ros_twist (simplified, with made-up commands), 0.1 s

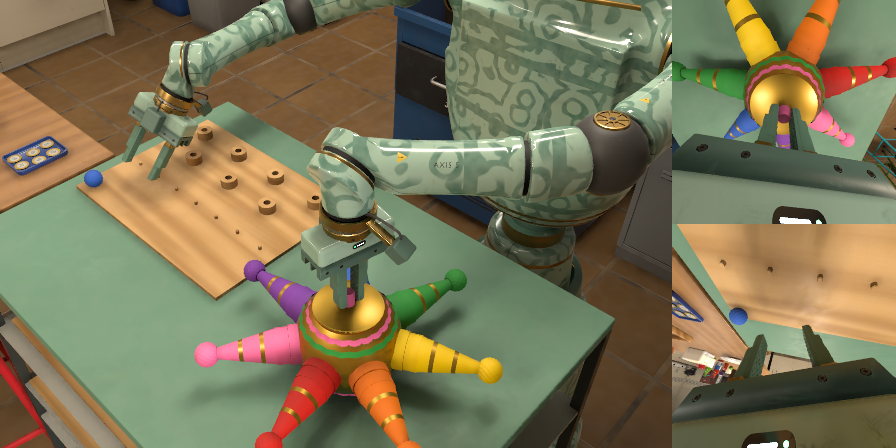R 540 -523 938, 57 -16 -81, -19 93 -32, 50. L 572 23 1012, 0 0 -100, 97 -24 0, 16. Base. Camera 1050 468 1700, -54 -53 -65, -69 72 -2

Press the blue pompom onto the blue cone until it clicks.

right_twist: {linear: {x: 0.046, y: -0.190, z: 0.009}, angular: {x: 0.72, y: -0.08, z: -1.43}}
right_gripper: {position: 0.050}
left_twist: {linear: {x: 0.000, y: 0.000, z: 0.000}, angular: {x: 0.00, y: 0.00, z: 0.00}}
left_gripper: {position: 0.000}
cmd_vel: {linear: {x: 0.000, y: 0.000}, angular: {z: 0.00}}
